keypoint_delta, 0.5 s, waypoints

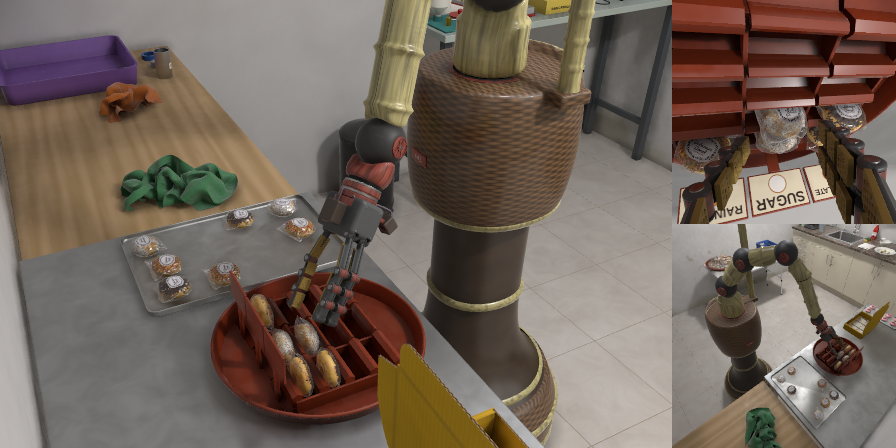R -43 689 865, -40 75 -53, 61 -21 -76, 67. Base. Camera 778, -1 53 85, 100 1 0

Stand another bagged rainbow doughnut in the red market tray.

R506478569540531519441468495 B500500500
